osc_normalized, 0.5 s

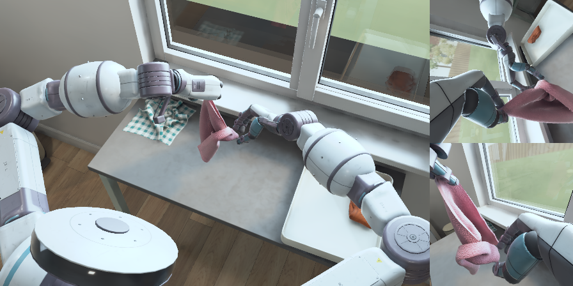R 769 10 220, -30 53 -79, 87 49 0, 32, tips 21 31 153, 30 85 155, 6 83 154. L 746 111 399, 61 28 -74, -41 91 0, 0, tips 22 -48 154, 28 -68 156, 9 -56 79. Base. Camera -31 -322 1315, 53 29 -80, 42 -91 -4

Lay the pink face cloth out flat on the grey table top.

[-0.026, -0.129, -0.006, 0.000, 0.000, 0.000, 0.42, 0.001, 0.011, 0.000, -0.001, -0.014, -0.002, 0.000, 0.000, 0.000, 0.000, 0.000, -0.032, 0.000, 0.000, 0.000, 1.00, 0.000, 0.000, 0.000, 0.000, 0.000, 0.000, 0.000, 0.000, 0.000, 0.000, 0.000, 0.000]
